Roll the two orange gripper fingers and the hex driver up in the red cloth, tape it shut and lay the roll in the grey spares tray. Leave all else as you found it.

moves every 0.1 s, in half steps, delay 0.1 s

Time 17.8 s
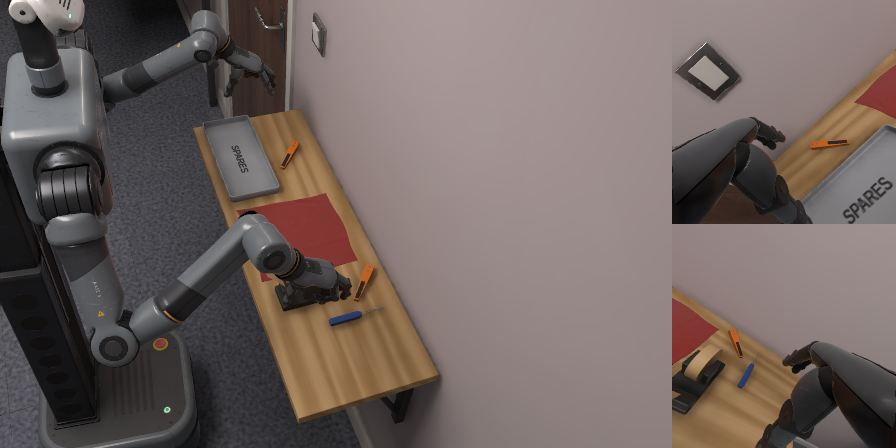C548 R508803469500600500597500523096t517487622i529606623m506607625r487540577e412801438 L461803638500600500403500477096t517513622i529394623m506393625r487460567e362801621

Rr500500495
R507506511500504500500t500505501i499495501m500494500r500501496 L507506498500504500500t500495502i499505501m500506500
R521516531500510500500t500511502i499489501m500489500 L522518497500510500500t500489502i499511501m500511500
R541528551500514500500t500514502i499489501m500488500 L542534496500518500500t500489502i499511501m500512500
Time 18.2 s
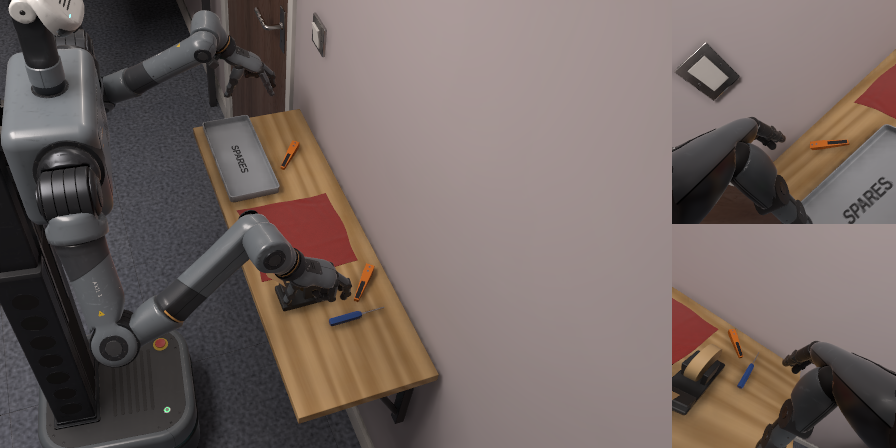C548 R508803470500600500597500522096t517488622i529604624m506606625r487540568e413801438 L462804638500600500403500478096t517512622i529396624m506394625r487460567e362801621

R561534567500518500500t500511501i499488500m500488500 L557550495500528500500t500490500i499512500m500512500
R571538575500522500500i499489500m500488500 L563556495500532500500t500490500i499512500m500512500
R572538577500522500500i499489500m500488500 L566558494500532500500t500490500i499511500m500512500
R569538578501522498500t500503498i499489500m500488500 L565560492500532500500t500489500i499511500m500512500
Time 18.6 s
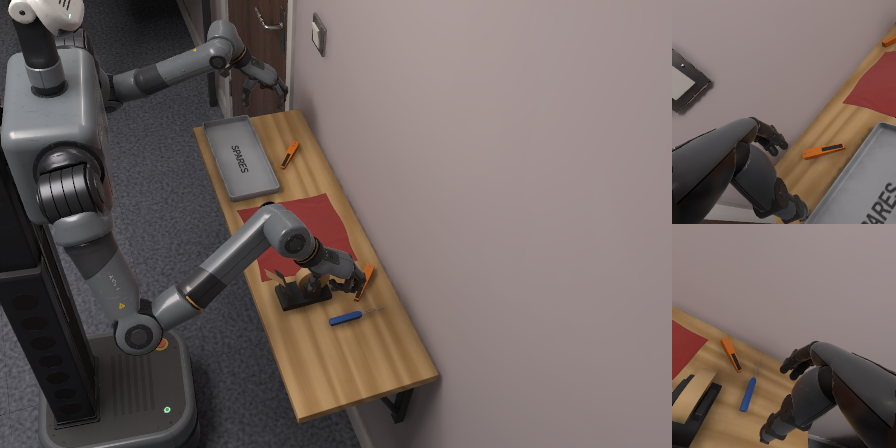C548 R520810483499600500600501509069t517503625i527588625m506589625r487540567e423801447 L473813637500600500400500496070t517498624i527412625m506411625r487460567e368800623

R563542578501524498500t500508499i500496500m500495500 L565564492501532498500t500490500i500505500m500505500
R550550580499528497500t500510500i500495500m500495500 L564566493501530498500t500492500i500504500m500505500
R535558585499532497500t500501500i500499500m500499500 L562568493499530497500t500499500i500502500
R522566587501532498500t500503500i500495499m500495499r500500498 L549562494499526497500m500502500
